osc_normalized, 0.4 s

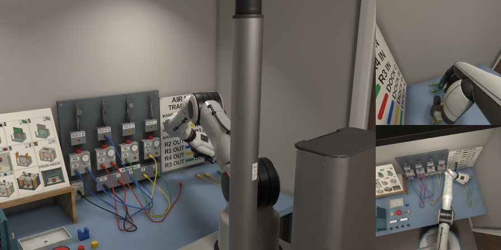R 761 -493 96, 43 -37 -82, -66 -75 -1, 11, tips 25 44 155, 25 90 156, 9 61 105, -14 57 94, -31 55 85. Base. Camera -507 652 689, 75 -61 -25, -63 -77 -1

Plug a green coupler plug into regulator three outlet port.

[-0.061, -0.361, -0.293, -0.002, -0.007, -0.015, 0.84, 0.000, 0.000, 0.000, 0.000, 0.000, 0.000, 0.000, 0.000, 0.000, 0.000, 0.000, 0.000, 0.000, 0.000, 0.000, 0.000, 0.000, 0.000]
